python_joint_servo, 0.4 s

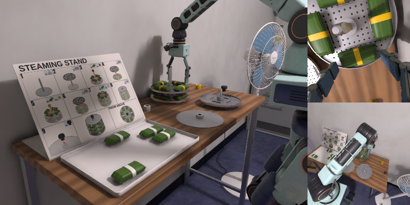R joints 30 54 18 74 -19 54 -92, 604 -206 105, 0 -2 -100, 99 -10 0, 96. Torso joints 403. Base. Camera 11 917 379, 53 -79 -31, -83 -56 1
arm.servo_j([0.527, 0.948, 0.322, 1.292, -0.340, 0.950, -1.603])
arm.gripper.move(0.096)
torso.move(0.403)
base.move(0.000, 0.000, 0.000)

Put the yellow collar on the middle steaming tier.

arm.servo_j([0.550, 0.953, 0.257, 1.235, -0.408, 0.964, -1.639])
arm.gripper.move(0.056)
